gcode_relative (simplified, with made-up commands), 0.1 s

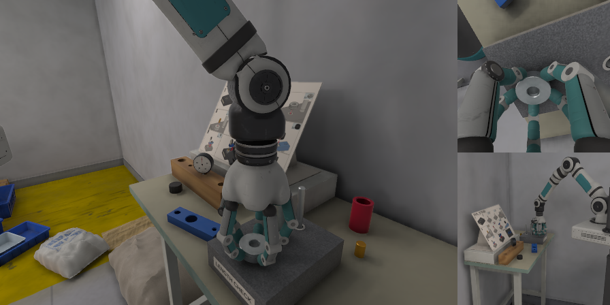R 596 -64 74, 0 0 -100, 61 -79 0, 44, tips 0 -30 146, 28 -9 146, 17 24 146, -18 25 146, -30 -10 147. Camera 470 -358 342, 26 91 -32, 96 -29 -2

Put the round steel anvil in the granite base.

G91 G1 X-0.1 Y0.0 Z-0.9 A0.0 B0.0 C0.0 S2.2
